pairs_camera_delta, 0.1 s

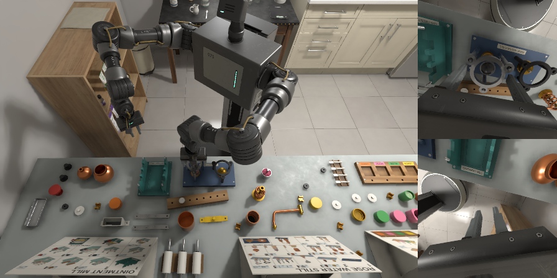R -357 -30 1074, -1 54 84, -88 39 -26, 25. L -70 120 1060, -1 55 84, 100 -1 2, 89. Base. Camera 1090, 1 -54 -84

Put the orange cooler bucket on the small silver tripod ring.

R: position x=+0 y=+0 z=+0 | L: position x=+0 y=-2 z=-2 rotation rx=+0.0 ry=+0.0 rz=+0.1 | base forward=+0 left=+0 turn_left=+0.0
